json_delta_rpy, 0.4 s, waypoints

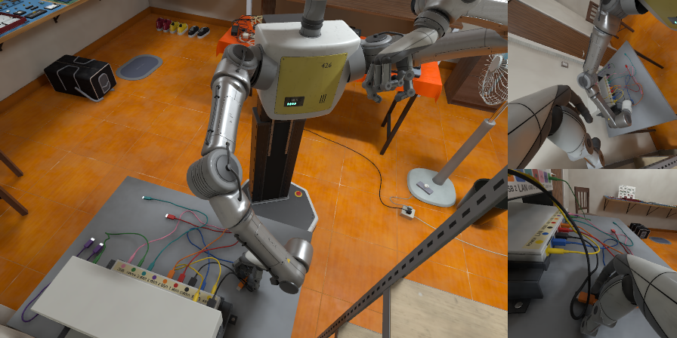R 575 -295 4, 29 -33 -90, -79 -61 -3, 12, tips 16 31 122, 18 70 123, 7 47 80, -11 43 72. L 431 51 558, 52 -2 -85, 11 99 5, 16, tips 16 -28 122, 17 -74 123, 7 -47 80, -11 -43 71. Base. Camera 879 -369 923, -63 17 -76, 21 98 4

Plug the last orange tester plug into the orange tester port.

{"right": {"position": {"x": 0.4, "y": -0.3, "z": -2.5}, "rotation": {"roll": 0.0, "pitch": -0.1, "yaw": -0.1}, "grip": 0.04, "thumb": {"thumb_x": 1.2, "thumb_y": 5.9, "thumb_z": 0.0}, "index": {"index_x": -0.1, "index_y": -4.0, "index_z": 1.0}, "ring": {"ring_x": 0.0, "ring_y": 0.0, "ring_z": 0.2}}, "left": {"position": {"x": 0.9, "y": -0.5, "z": -0.2}, "rotation": {"roll": 0.1, "pitch": 0.0, "yaw": 0.0}, "grip": 0.14, "thumb": {"thumb_x": 0.0, "thumb_y": -1.1, "thumb_z": 0.0}, "index": {"index_x": 0.0, "index_y": 2.0, "index_z": 0.0}, "middle": {"middle_x": 0.0, "middle_y": -0.2, "middle_z": -0.2}, "ring": {"ring_x": 0.0, "ring_y": 0.0, "ring_z": 0.1}}}
